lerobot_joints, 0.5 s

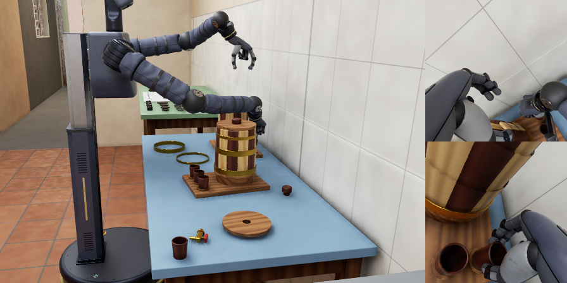R joints 57 17 -58 51 79 -56 -43, 665 -84 76, -2 2 -100, 49 87 1, 29, tips 16 22 124, 23 64 125, 6 68 125, -10 43 56, -22 42 51. L joints 98 -2 -74 71 57 -95 68, 599 -96 424, -1 -1 -100, -100 -2 1, 56, tips 15 -11 124, 24 -82 125, 6 -82 125, -10 -40 66, -21 -39 60. Torso joints 732. Base. Camera 117 -1744 559, 20 94 -27, 98 -20 2
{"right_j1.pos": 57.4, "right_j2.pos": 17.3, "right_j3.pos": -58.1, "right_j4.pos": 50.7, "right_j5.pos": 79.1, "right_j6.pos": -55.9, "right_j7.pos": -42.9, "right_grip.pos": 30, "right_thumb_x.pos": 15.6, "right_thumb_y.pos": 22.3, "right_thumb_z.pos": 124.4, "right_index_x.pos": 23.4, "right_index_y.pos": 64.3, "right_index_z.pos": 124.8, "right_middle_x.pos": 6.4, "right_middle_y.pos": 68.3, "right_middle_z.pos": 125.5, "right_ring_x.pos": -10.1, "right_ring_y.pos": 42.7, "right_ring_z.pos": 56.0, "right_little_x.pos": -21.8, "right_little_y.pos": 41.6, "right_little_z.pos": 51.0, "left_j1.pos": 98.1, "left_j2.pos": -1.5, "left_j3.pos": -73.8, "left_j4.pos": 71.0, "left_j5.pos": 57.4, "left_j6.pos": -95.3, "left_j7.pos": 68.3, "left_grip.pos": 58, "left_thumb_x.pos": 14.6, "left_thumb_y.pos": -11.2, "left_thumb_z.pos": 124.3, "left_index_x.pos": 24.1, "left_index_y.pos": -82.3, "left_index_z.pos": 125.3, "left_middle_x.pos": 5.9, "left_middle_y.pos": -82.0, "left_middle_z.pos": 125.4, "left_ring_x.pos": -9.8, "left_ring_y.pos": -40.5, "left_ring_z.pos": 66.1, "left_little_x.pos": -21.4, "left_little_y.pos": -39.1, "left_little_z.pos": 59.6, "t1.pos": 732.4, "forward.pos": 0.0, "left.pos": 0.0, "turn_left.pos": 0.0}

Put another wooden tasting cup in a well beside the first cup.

{"right_j1.pos": 55.3, "right_j2.pos": 20.1, "right_j3.pos": -60.8, "right_j4.pos": 57.9, "right_j5.pos": 73.5, "right_j6.pos": -50.1, "right_j7.pos": -38.2, "right_grip.pos": 15, "right_thumb_x.pos": 17.3, "right_thumb_y.pos": 42.4, "right_thumb_z.pos": 119.5, "right_index_x.pos": 21.2, "right_index_y.pos": 53.1, "right_index_z.pos": 121.5, "right_middle_x.pos": 6.8, "right_middle_y.pos": 60.1, "right_middle_z.pos": 122.8, "right_ring_x.pos": -10.2, "right_ring_y.pos": 43.0, "right_ring_z.pos": 55.7, "right_little_x.pos": -21.5, "right_little_y.pos": 41.6, "right_little_z.pos": 51.0, "left_j1.pos": 98.1, "left_j2.pos": -1.6, "left_j3.pos": -73.8, "left_j4.pos": 70.9, "left_j5.pos": 57.4, "left_j6.pos": -95.3, "left_j7.pos": 68.3, "left_grip.pos": 58, "left_thumb_x.pos": 14.7, "left_thumb_y.pos": -11.3, "left_thumb_z.pos": 124.3, "left_index_x.pos": 24.3, "left_index_y.pos": -82.1, "left_index_z.pos": 125.3, "left_middle_x.pos": 5.9, "left_middle_y.pos": -82.1, "left_middle_z.pos": 125.3, "left_ring_x.pos": -9.9, "left_ring_y.pos": -40.5, "left_ring_z.pos": 65.7, "left_little_x.pos": -21.1, "left_little_y.pos": -39.1, "left_little_z.pos": 59.7, "t1.pos": 732.2, "forward.pos": 0.0, "left.pos": 0.0, "turn_left.pos": 0.0}
